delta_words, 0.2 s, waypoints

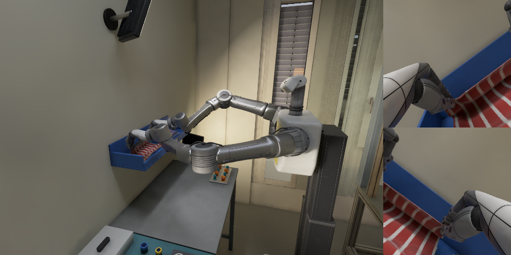R -269 427 1306, -54 83 10, -82 -55 15, 0, tips 17 43 135, 24 55 136, 7 51 135, -11 52 132. L -335 424 1110, -52 83 21, 77 56 -30, 0, tips 17 -42 136, 19 -54 135, 7 -51 136, -11 -51 131. Base. Camera 831, 0 28 96, 100 1 0

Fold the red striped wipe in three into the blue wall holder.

R right 30 down 15 near 9 tipnear 1 ccw 2 tipright 8t503524490i497484493m499493496 L right 30 down 18 near 10 tipnear 4 tipright 8t503475489i502516494m499507496r500499501 B500500500
